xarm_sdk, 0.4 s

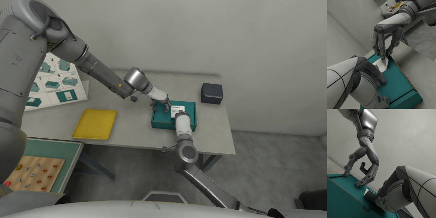R 524 -47 101, 70 3 -72, 72 3 70, 0, tips 18 44 134, 22 55 136, 6 55 134, -12 54 131. L 579 49 89, 0 0 -100, 3 100 0, 32, tips 15 -26 134, 25 -74 135, 7 -74 135, -11 -43 71. Base. Head 3 53. Camera 128 4 709, 59 3 -80, 6 -100 0
right.set_servo_cartesian([524.3, -47.4, 100.9, 135.8, 0.0, 92.2])
right.set_gripper_position(0)
right.move_thumb(17.5, 44.1, 133.6)
right.move_index(22.3, 55.0, 135.9)
right.move_middle(5.6, 55.3, 134.5)
right.move_ring(-11.5, 53.9, 130.7)
left.set_servo_cartesian([578.7, 48.6, 89.2, 179.9, 0.0, 178.4])
left.set_gripper_position(263)
left.move_thumb(14.5, -26.1, 134.3)
left.move_index(25.5, -74.4, 135.4)
left.move_middle(6.9, -74.3, 135.1)
left.move_ring(-10.7, -43.2, 71.3)
base.move(0.0, 0.0, 0.0)
head.move(3.3, 53.3)

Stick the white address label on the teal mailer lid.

right.set_servo_cartesian([523.1, -47.3, 103.9, 135.9, -0.1, 92.2])
right.move_thumb(17.0, 70.0, 121.6)
right.move_index(21.1, 38.5, 128.9)
right.move_middle(5.5, 49.4, 131.6)
right.move_ring(-11.3, 51.7, 129.5)
left.set_servo_cartesian([579.0, 49.0, 86.3, 179.9, -0.1, 178.5])
left.set_gripper_position(260)
left.move_thumb(14.4, -26.4, 134.3)
left.move_index(25.5, -74.6, 135.5)
left.move_middle(6.9, -75.0, 135.6)
left.move_ring(-10.8, -43.5, 70.8)
base.move(0.0, -0.1, 0.0)
head.move(3.4, 53.3)
